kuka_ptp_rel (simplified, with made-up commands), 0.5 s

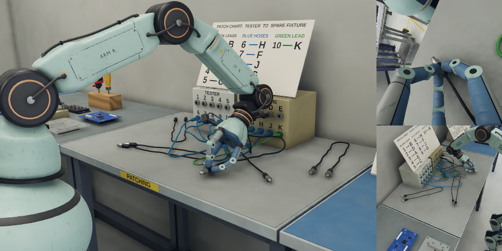R joints 15 55 72 -9 96 -10, 377 -156 28, -79 2 -62, 62 -2 -79, 7, tips 0 -7 144, 12 5 146, -13 5 146. Torso joints 272. Base. Camera -370 -846 415, 67 69 -26, 71 -70 -4

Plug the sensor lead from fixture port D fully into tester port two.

PTP_REL {A1 0.01, A2 -1.70, A3 -0.10, A4 -0.04, A5 1.79, A6 -0.30}
GRIP(0.0)
SET_thumb({thumb_x 0.0, thumb_y -7.8, thumb_z 4.0})
